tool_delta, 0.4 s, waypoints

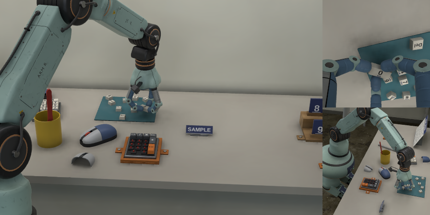R -45 766 1508, 1 100 3, -67 -1 74, 19, tips 0 -17 132, 15 8 133, -16 9 133. Base. Camera 1592, 0 45 89, 100 0 0

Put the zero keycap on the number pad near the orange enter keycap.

R536470459480470569497t500500500i498499499m502499499 B500500500
